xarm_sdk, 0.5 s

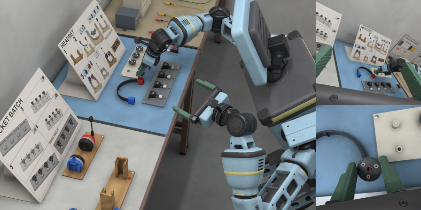R 607 -423 63, 43 -12 -90, -25 -97 1, 36. L 479 149 392, 67 -74 -7, -68 -64 36, 110. Base. Camera 684 1286 1350, -7 -75 -66, -100 7 3
right.set_servo_cartesian([606.8, -422.6, 63.3, 179.4, -26.3, -13.9])
right.set_gripper_position(279)
left.set_servo_cartesian([478.8, 148.9, 392.1, 100.9, -68.2, 31.8])
left.set_gripper_position(850)
base.move(0.0, 0.0, 0.0)

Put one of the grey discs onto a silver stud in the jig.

right.set_servo_cartesian([540.8, -324.9, 60.9, 178.9, -25.9, -2.5])
right.set_gripper_position(205)
left.set_servo_cartesian([478.7, 148.9, 392.9, 100.8, -68.3, 31.9])
base.move(0.0, -0.1, 0.0)
